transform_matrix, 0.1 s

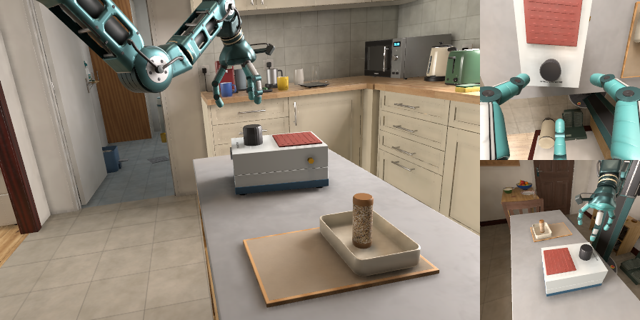R 596 54 1062, 2 -6 -100, -92 -39 1, 109, tips 0 -63 152, 54 31 152, -55 32 152. Base. Camera -52 -644 1178, 63 72 -29, 73 -68 -8
matrix: 0.392 -0.920 0.018 0.596 -0.918 -0.392 -0.059 0.054 0.062 0.006 -0.998 1.062; gripper: 0.109; thumb: 0.000 -0.063 0.152; index: 0.054 0.031 0.152; middle: -0.055 0.032 0.152
base: 0.000 0.000 0.000

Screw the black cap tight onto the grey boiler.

matrix: 0.478 -0.842 0.250 0.570 -0.864 -0.502 -0.037 0.051 0.157 -0.199 -0.967 1.075; gripper: 0.110; index: 0.055 0.032 0.152
